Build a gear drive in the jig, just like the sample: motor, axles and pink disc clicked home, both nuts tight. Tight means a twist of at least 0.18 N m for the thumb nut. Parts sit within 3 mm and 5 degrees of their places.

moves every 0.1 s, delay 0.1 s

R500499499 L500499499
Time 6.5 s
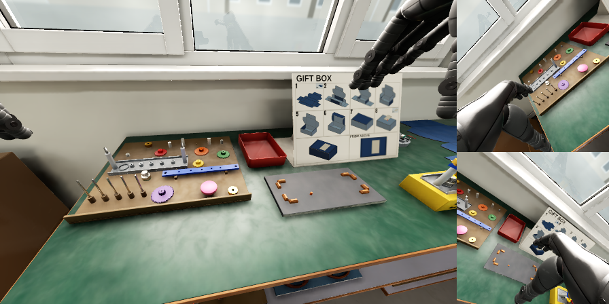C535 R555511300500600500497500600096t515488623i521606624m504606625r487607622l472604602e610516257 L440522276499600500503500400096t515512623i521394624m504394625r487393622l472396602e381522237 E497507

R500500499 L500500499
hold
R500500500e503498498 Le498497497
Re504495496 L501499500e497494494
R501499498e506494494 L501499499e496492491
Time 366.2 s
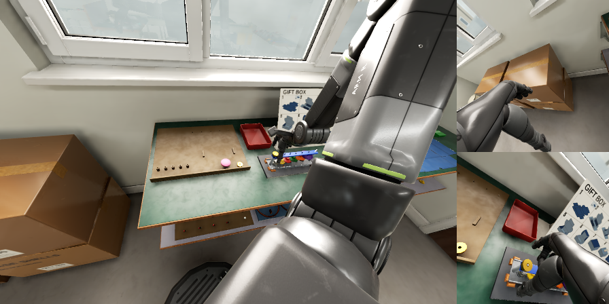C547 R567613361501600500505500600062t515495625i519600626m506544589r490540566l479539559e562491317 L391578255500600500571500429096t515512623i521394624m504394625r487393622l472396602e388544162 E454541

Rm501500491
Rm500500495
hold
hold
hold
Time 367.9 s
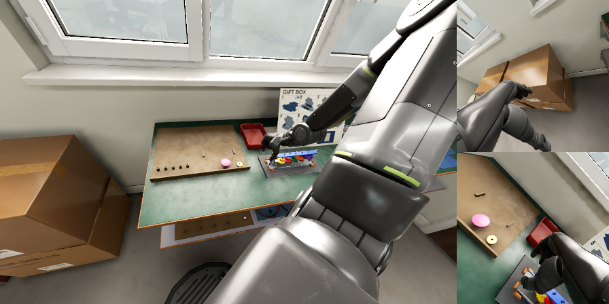C547 R557616360501600500458500591024t515518625i516570625m506543573r490540566l479539559e577495315 L391578255500600500571500429096t515512623i521394624m504394625r487393622l472396602e388544162 E454541

R490502499500486500500m500500501r500500501l500500501e521510496
R490502499500487500500e522512495
R490502499500487500500
R490502499500487500500
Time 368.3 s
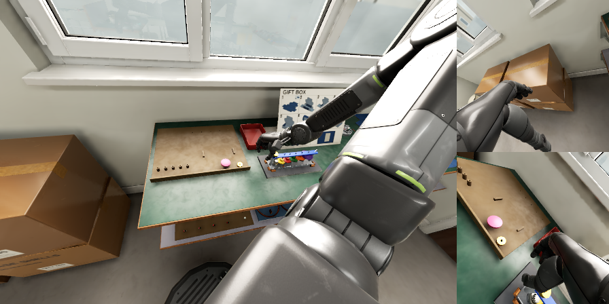C546 R553617360501600500443501582023t515520625i516572626m506544574r490540567l479539560e585499313 L391578255500600500571500429096t515512623i521394624m504394625r487393622l472396602e388544162 E454541

R490502499500487501500
R490502499500487501500
R490503499500487500500
R490502500500486500500
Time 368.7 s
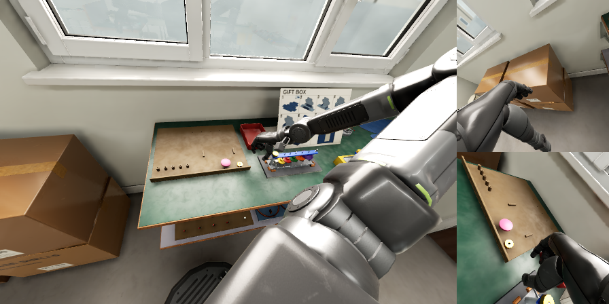C547 R549619360500600500428500570022t515521625i516572626m506543574r490540567l479539560e600510308 L391578255500600500571500429096t515512623i521394624m504394625r487393622l472396602e388544162 E454541

R489502499500486500500
R488502499500486500500
R489502499500487500500
R489502500500487500500
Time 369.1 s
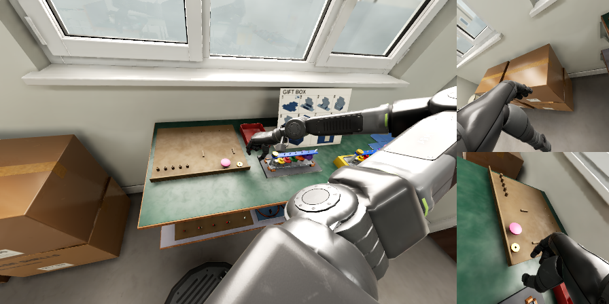C547 R544620360501600500416501554022t515521625i516572626m506543574r490540567l479539560e611526305 L391577255500600500571500429096t515512623i521394624m504394625r487393622l472396602e387544162 E454541

R489502499500486500500
R490502500500487500500
R490503500500487500500
R490503499500487500500
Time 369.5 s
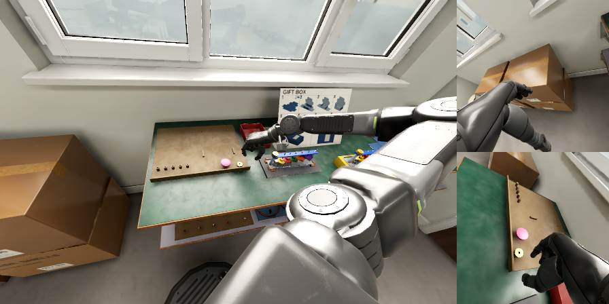C547 R540621360500600500407500536022t515521625i516572626m506543574r490540567l479539560e612534308 L391578255500600500571500429096t515512623i521394624m504394625r487393622l472396602e387544162 E454541

R490503499500486500500
R490503499500487500500
R490504499499487500500
R491504499499487500500
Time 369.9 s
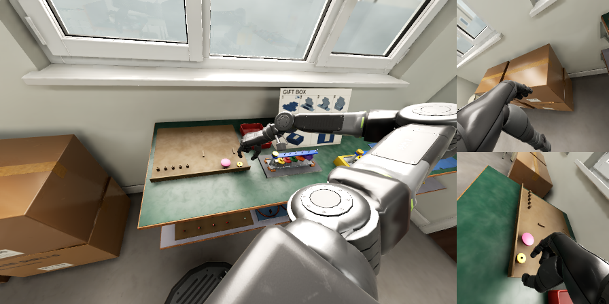C547 R536623360500600500401500517022t515521625i516572626m506543574r490540567l479539560e611540312 L391578255500600500571500429096t515512623i521394624m504394625r487393622l472396602e387544162 E454541

R491505499500486500500
R491505499500486500500
R491505499500487500500
R492506499500487500500
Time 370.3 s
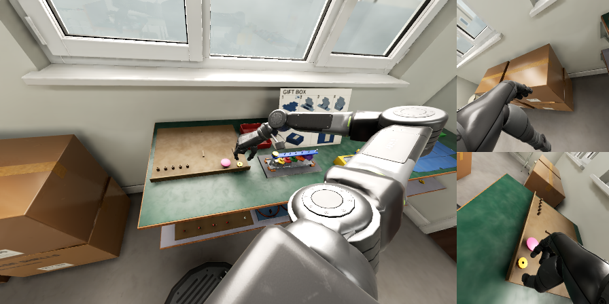C547 R533626359500600500400500497022t515521625i516572626m506543574r490540567l479539560e608544317 L391578255500600500571500429096t515512623i521394624m504394625r487393622l472396602e387544162 E454541

R495507499500488500500
R497506500500490500500
R498503500500494500500
hold
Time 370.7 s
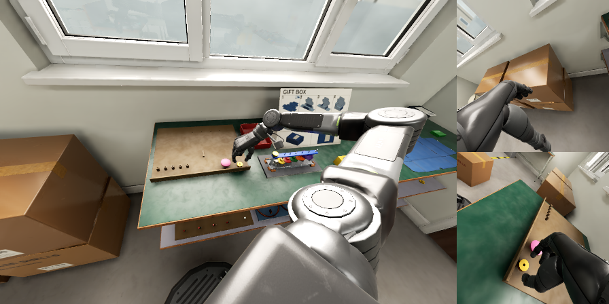C547 R530629359500600500402500479022t515521625i516572626m506543574r490540567l479539560e605548321 L391578255500600500571500429096t515512623i521394624m504394625r487393622l472396602e388544162 E454541

R500499499
hold
R500500498
R500505496
R501510494500501500500
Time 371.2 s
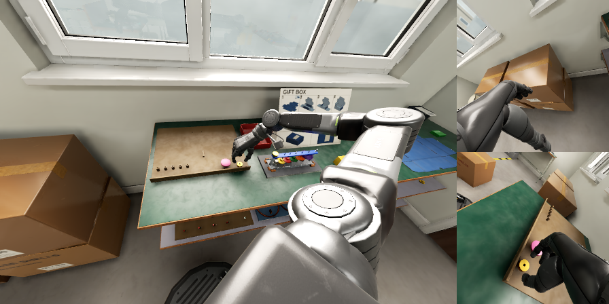C547 R530629359500600500402500478022t515521625i516572626m506543574r490540567l479539560e604549321 L391578255500600500571500429096t515512623i521394624m504394625r487393622l472396602e387544162 E454541

R500511495
R500510498
R500506499501500500500
hold
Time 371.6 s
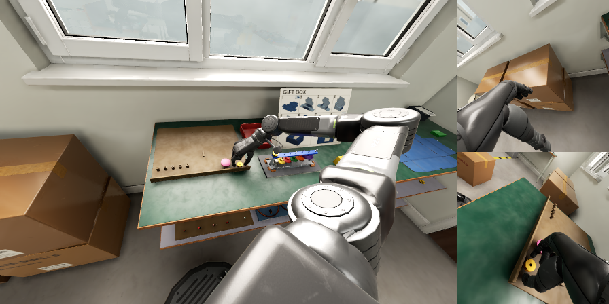C547 R530634358500600500402500479022t515521625i516572626m506543574r490540567l479539560e604549322 L391578255500600500571500429096t515512623i521394624m504394625r487393622l472396602e387544162 E454541

hold
hold
R499499500t500506500i500495500
R499499501
Rt500506500i500494500
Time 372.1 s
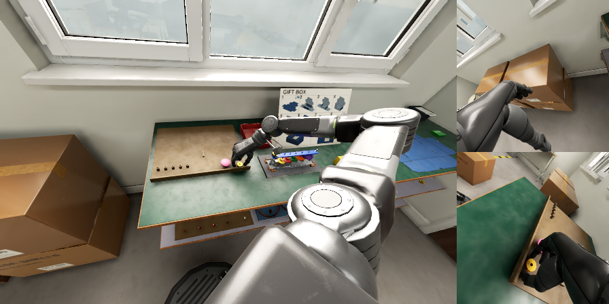C547 R530634358500600500402500479019t515523625i516571626m506543574r490540567l479539560e604549322 L391578255500600500571500429096t515512623i521394624m504394625r487393622l472396602e387544162 E454541

Rt500506500i500494500
R500498500t500505500i500494500
R500497499t500506500i500493500
R500492499t500503499i500496499r500500499
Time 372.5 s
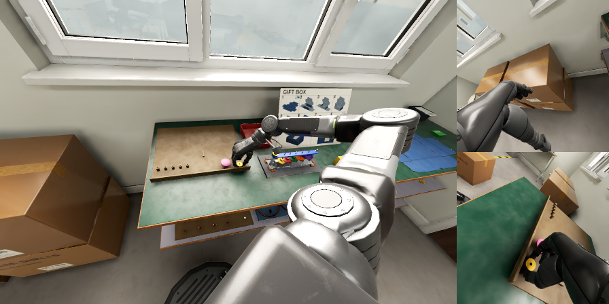C547 R530634358500600500402500479011t515529625i515566626m506543574r490540567l479539560e604549322 L391578255500600500571500429096t515512623i521394624m504394625r487393622l472396602e388544162 E454541

R500485499t501508497i501492497m500500498r500500498l500501498
R503472500t501512496i502488496m500500497r500500497l501500497
R508460502t501513496r500500497l501501497
R520456503500499500500i501488497m500500497r500500497l501501497
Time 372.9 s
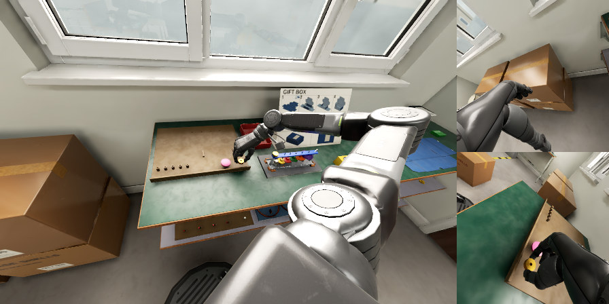C547 R531628358500600500402500479010t515529624i516565626m506543573r490540565l479539558e606547320 L391578255500600500571500429096t515512623i521394624m504394625r487393622l472396602e388544161 E454541

R531461504m500500497r500500497
R541471506m500500497r500500497l500500498
R548481507499499500500m500500497r500500497l500500498
R552487508
